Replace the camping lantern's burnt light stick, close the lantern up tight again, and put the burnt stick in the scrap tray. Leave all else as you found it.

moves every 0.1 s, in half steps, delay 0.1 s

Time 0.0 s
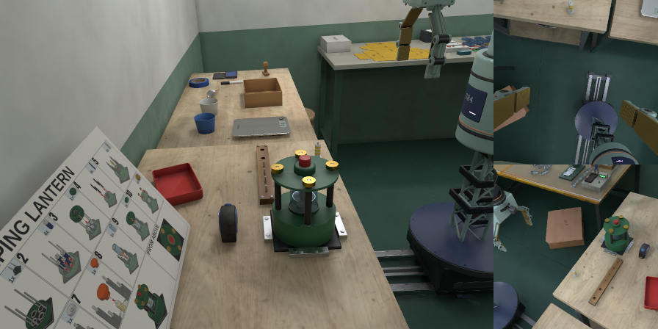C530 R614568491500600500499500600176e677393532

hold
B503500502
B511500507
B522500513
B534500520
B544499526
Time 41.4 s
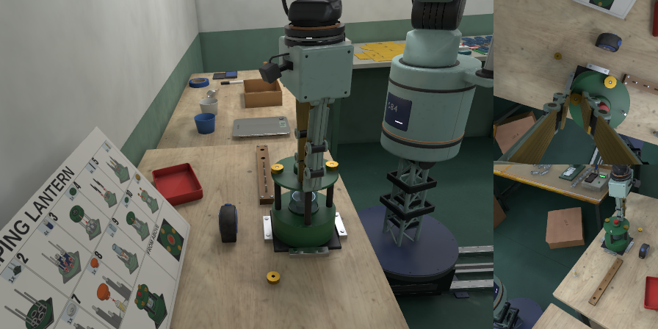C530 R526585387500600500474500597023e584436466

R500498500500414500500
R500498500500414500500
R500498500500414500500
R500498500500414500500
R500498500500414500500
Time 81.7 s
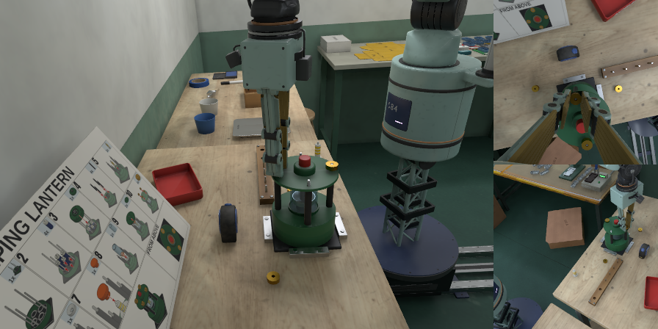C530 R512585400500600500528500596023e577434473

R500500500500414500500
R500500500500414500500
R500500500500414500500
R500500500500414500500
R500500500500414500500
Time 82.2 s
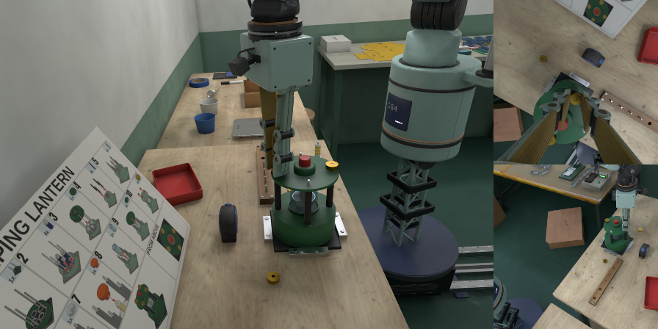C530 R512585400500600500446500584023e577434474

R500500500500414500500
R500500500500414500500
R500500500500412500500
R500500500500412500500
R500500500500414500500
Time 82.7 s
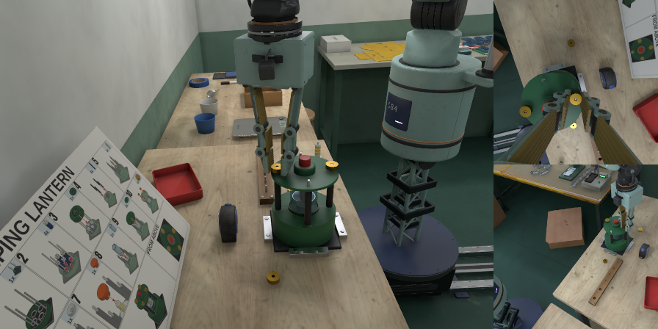C530 R512585400500600500403500522023e577434474

R500500500500414500500
R500500500500414500500
R500500500500414500500
R500500500500414500500
R500500500500414500500
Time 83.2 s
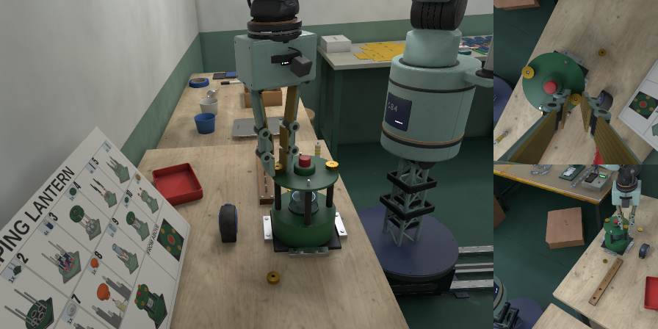C530 R512585400500600500415500448023e577434474

R500500500500414500500
R500500500500414500500
R500500500500414500500
R500500500500414500500
R500500500500414500500
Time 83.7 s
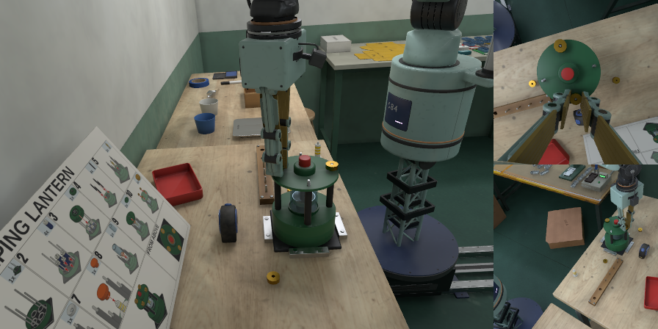C530 R512585400500600500468500405023e577434474

R500500500500422500510
R500500500500452500508
hold
R500500500500498500500
R500500500500508500500
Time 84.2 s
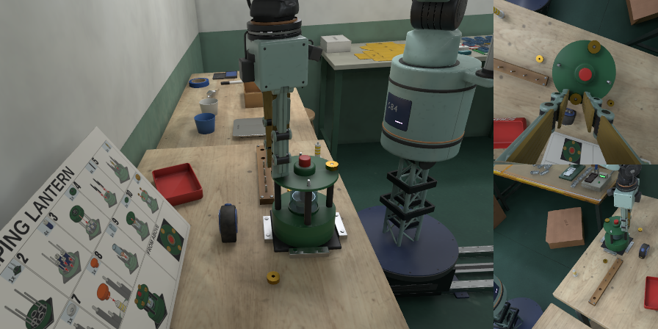C530 R512585400500600500520500402031e577434474

R500500500500538500500
R500500500500568500500
R500500500500584500500
R500500500500586500500
R500500500500586500500
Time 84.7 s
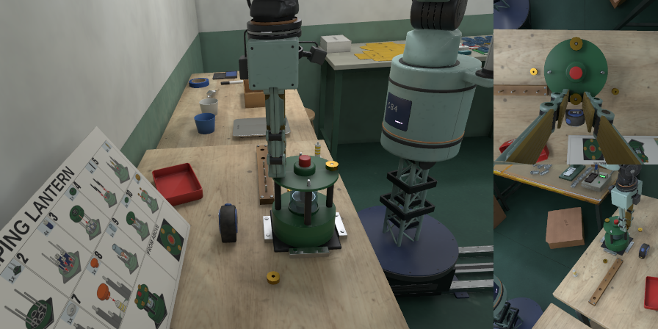C530 R512585400500600500473500404031e577434474

R500500500500586500500
R500500500500584500500
R500500500500584500500
R500500500500584500500
R500500500500586500500
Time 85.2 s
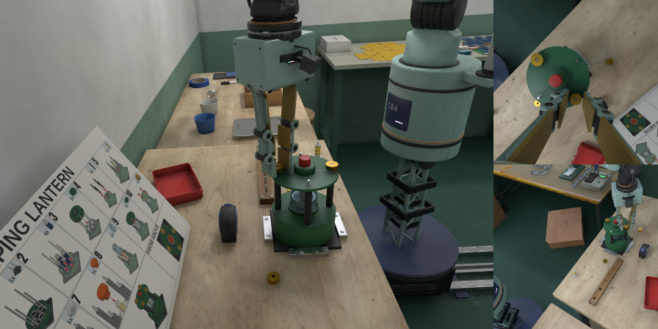C530 R512585400500600500414500449031e577434474

R500500500500586500500
R500500500500584500500
R500500500500584500500
R500500500501586498500
R500500500501586498500
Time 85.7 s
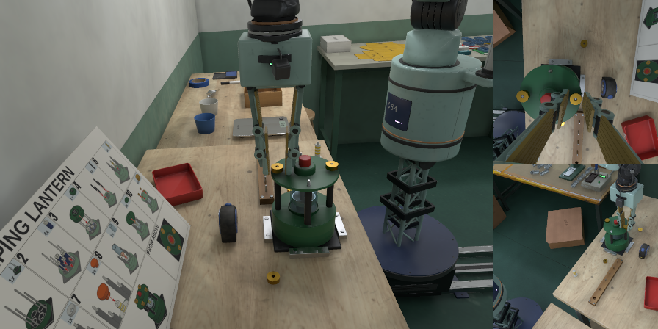C530 R512585400500600500403500523031e577434474

R500500500500584500500
R500500500500584500500
R500500500500584500500
R500500500500586500500
R500500500500586500500
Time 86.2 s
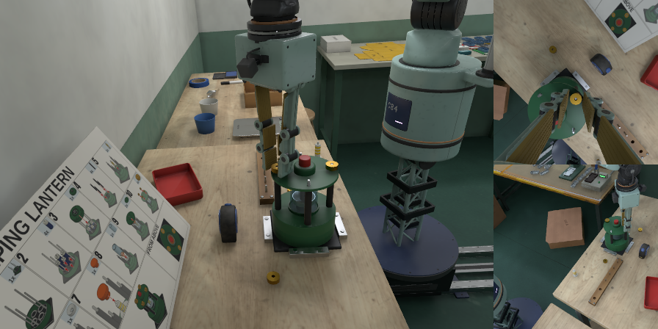C530 R512585400500600500440500580031e577434474

R500498500500586500500
R500500500500584500500
R500500500500584500500
R500500500500584500500
R500500500500584500500
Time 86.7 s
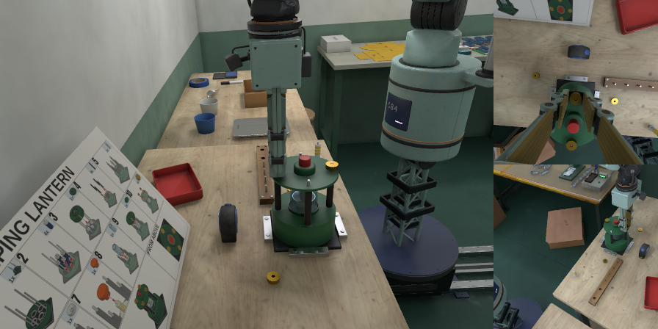C530 R512585400500600500520500598031e577434474

R500500500500586500500
R500500500500586500500
R500500500500586500500
R500500500500584500500
R500500500500584500500
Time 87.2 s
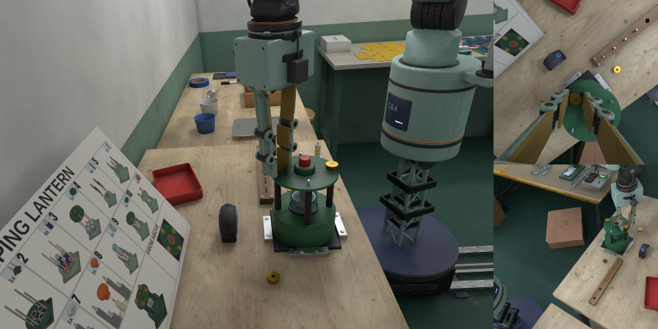C530 R512585400500600500582500557031e577434474

R500502500500572500469
R500502500500542500500
hold
hold
hold
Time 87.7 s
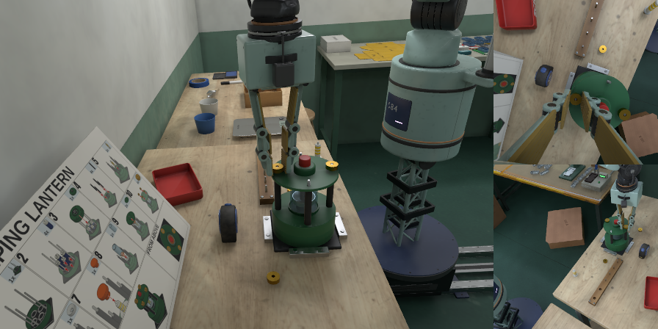C530 R512585400500600500598500519024e577434474

hold
hold
hold
R500498500500466500500
R500498500500430500500
R500498500500414500500
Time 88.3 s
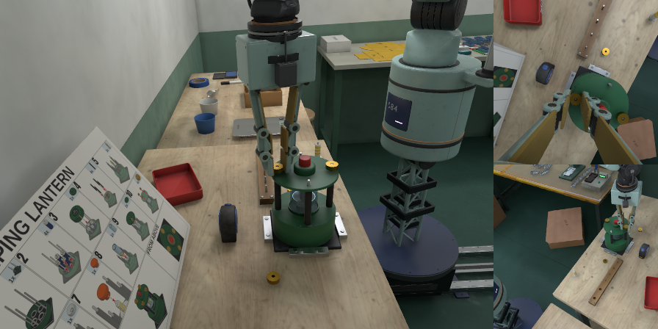C530 R512585400500600500591500542023e577434474

R500498500500414500500
R500498500500414500500
R500498500500414500500
R500498500500414500500
R500498500500414500500
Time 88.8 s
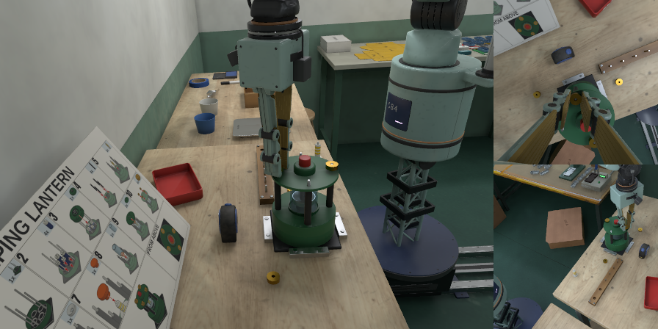C530 R512585400500600500536500593023e577434474

R500498500500414500500
R500498500500414500500
R500498500500414500500
R500498500500414500500
R502498501500414500500
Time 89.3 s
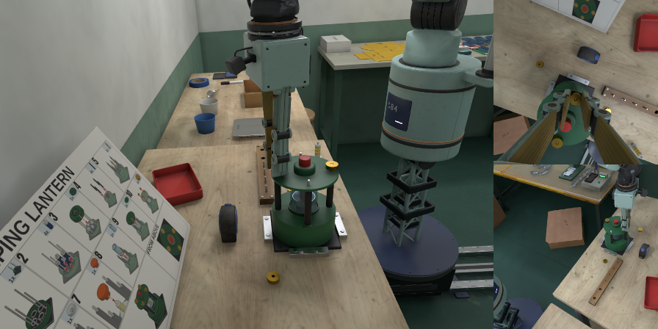C530 R512585400500600500460500592023e577434474

R502498501500414500500
R502498501500414500500
R500498500500414500500
R500498500500414500500
R500498500500414500500
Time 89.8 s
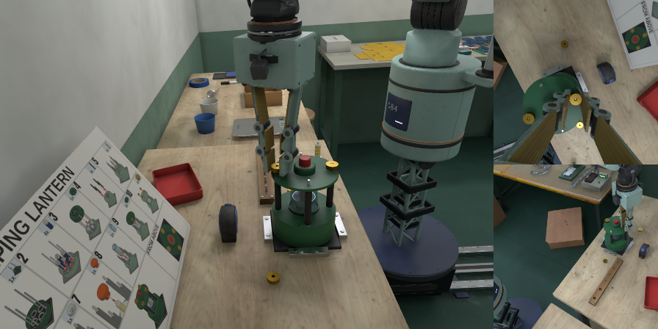C530 R512585400500600500411500545023e577434474

R500498500500414500500
R500498500500414500500
R500498500500414500500
R500498500500414500500
R500498500500414500500
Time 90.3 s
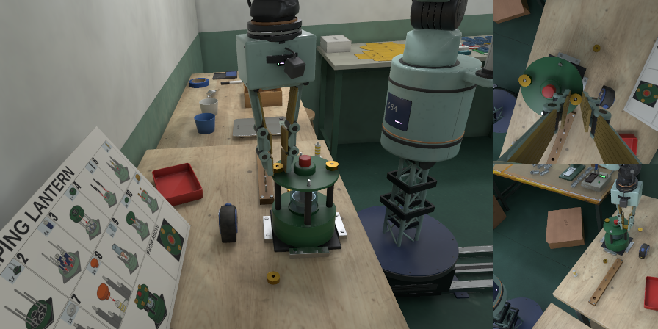C530 R512585400500600500407500463023e577434474

R500498500500414500500
R500498500500414500500
R500498500500414500500
R500498500500412500500
R500498500500414500500
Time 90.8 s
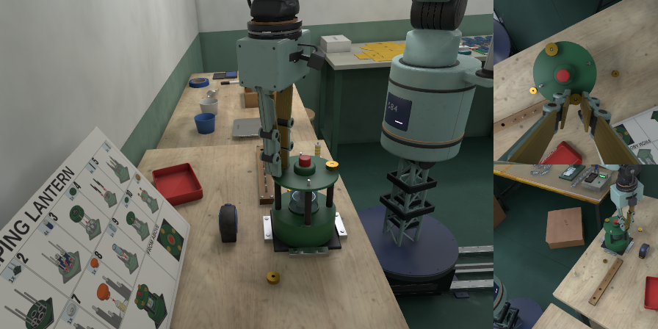C530 R512585400500600500460500408023e577434474

R500498500500414500500
R500498500500414500500
R500498500500414500500
R498498499500422500510
R498498499500452500508
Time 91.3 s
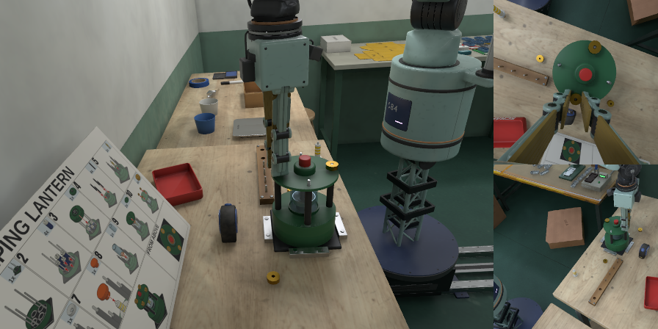C530 R512585400500600500528500404023e577434474

R500498500500482500500
hold
R500498500500508500500
R500502500500538500500
R500502500500570500500
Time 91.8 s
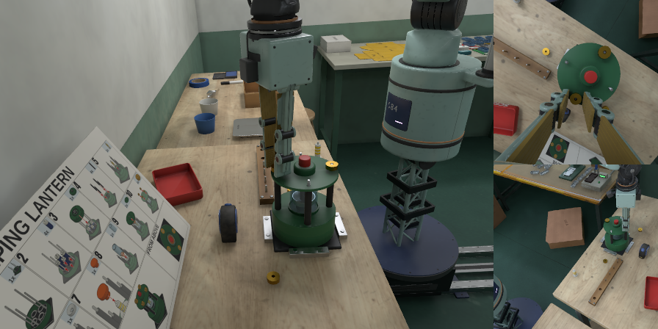C530 R512584400500600500532500405031e577434474

R500500500500586500500
R500500500500588500500
R500500500500586500500
R500500500500586500500
R500500500500586500500
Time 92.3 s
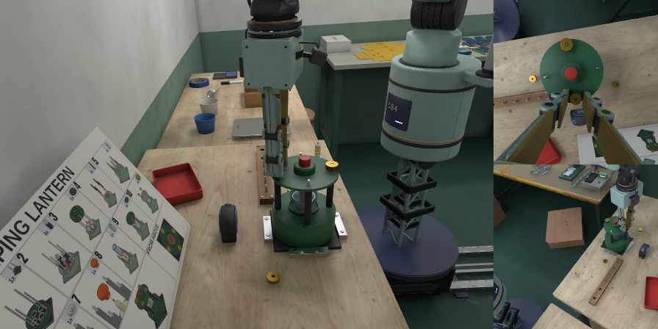C530 R512584400500600500464500407031e577434474

R500500500500588500500
R500500500500588500500
R500500500500586500500
R500500500500586500500
R500500500500586500500
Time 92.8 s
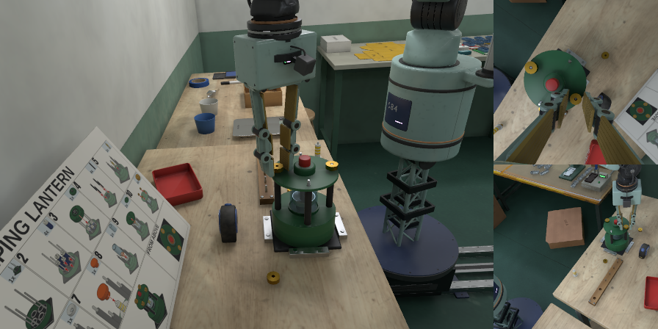C530 R512584400500600500409500459031e577434474

R500500500500586500500
R500500500500586500500
R500500500500586500500
R500500500500586500500
R500500500500588500500
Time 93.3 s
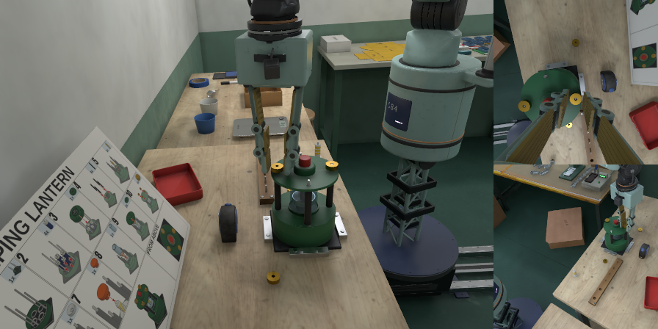C530 R512584400500600500406500535031e577434474

R500500500500588500500
R500500500500586500500
R500502500500586500500
R500502500500586500500
R500500500500586500500
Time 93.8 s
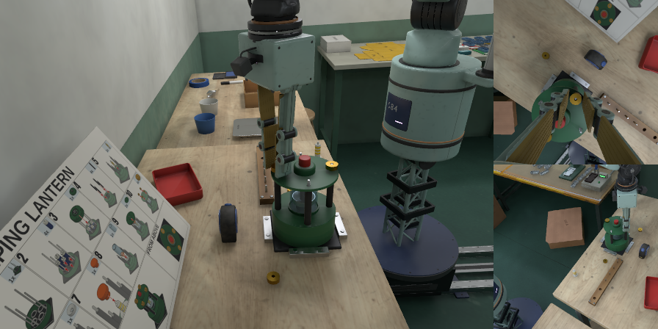C530 R512585400500600500465500594031e577434473

R500500500498586499500
R500500500498586499500
R500500500500588500500
R500500500500588500500
R502500501500586500500
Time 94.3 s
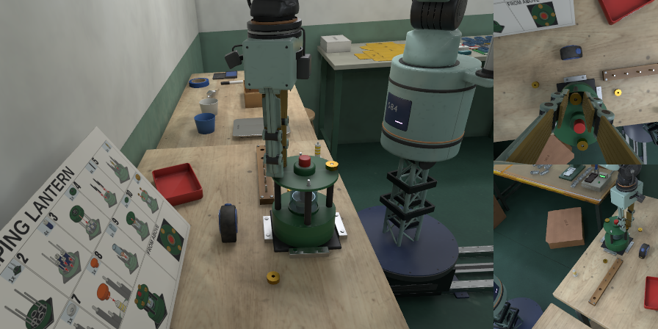C530 R512585400500600500542500591031e577434474

R499500502500586500500
R500500500500586500500
R500500500500586500500
R500500500500586500500
R500500500500586500500
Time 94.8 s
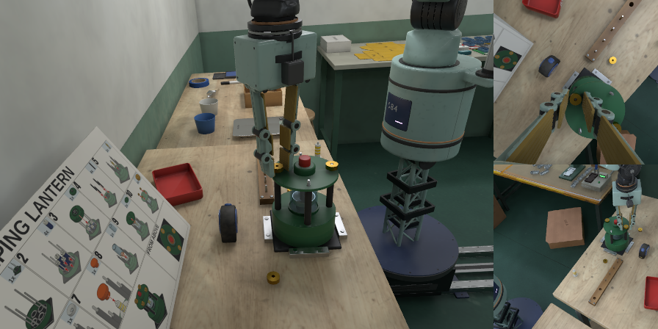C530 R512585400500600500593500536031e577434474

R500500500500586500500
R500500500500568500500
R500500500500536500500
hold
hold
